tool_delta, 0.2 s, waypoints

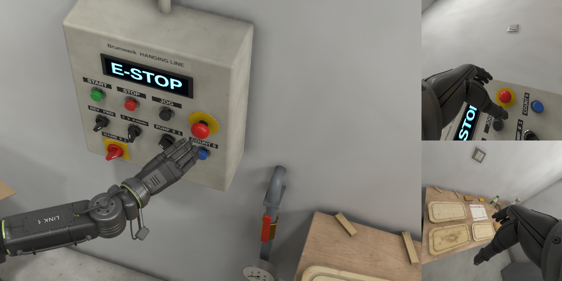R 216 1018 430, 0 100 0, 90 0 43, 81, tips 13 -10 103, 18 89 104, 3 90 105, -11 90 102, -24 88 86. L -50 1168 878, 30 44 85, -76 64 -6, 73, tips 13 4 105, 18 -82 105, 3 -82 105, -10 -83 102, -24 -83 88. Camera 2459, 1 78 62, 100 -1 0

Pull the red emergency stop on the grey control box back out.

R500500500500500500500 L498494532517481501500t500500500i500499501m500499500r500500500l500500500
